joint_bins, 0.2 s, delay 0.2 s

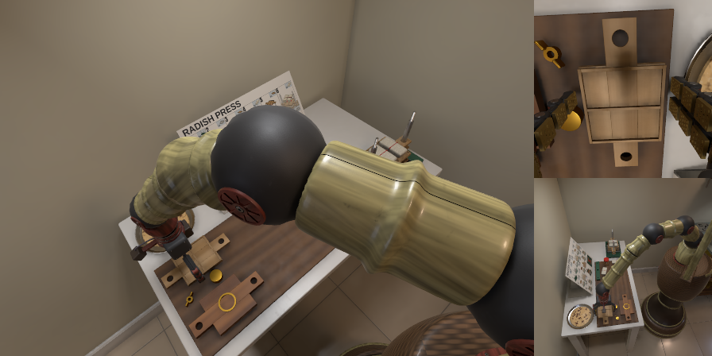R joints -61 47 28 64 0 41 112, 376 613 35, 0 0 -100, 78 62 0, 114. Torso joints 255. Camera 47 335 801, 62 6 -78, -1 -100 -8

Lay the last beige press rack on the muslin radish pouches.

128 128 128 128 128 128 128 170 128
